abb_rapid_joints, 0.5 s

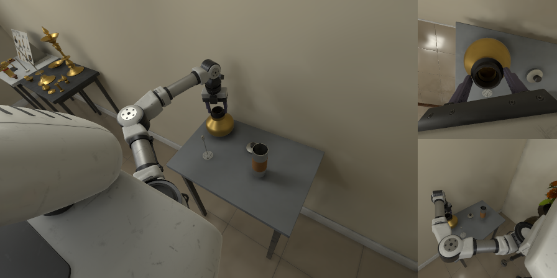R joints -60 101 90 84 80 91 136, 790 176 146, 0 0 -100, 34 -94 0, 70. Torso joints 569. Base. Camera 192 -253 807, 49 43 -76, 50 -85 -16
MoveAbsJ [-60.2,100.5,89.9,83.9,79.6,91.2,136.1], vmax, fine, tool0;
g_MoveTo 69.7;
Set_torso [569.4];
Set_base [0.0,0.0,0.0];

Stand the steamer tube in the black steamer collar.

MoveAbsJ [-60.0,102.6,88.0,83.6,77.6,93.3,135.8], vmax, fine, tool0;
g_MoveTo 79.7;
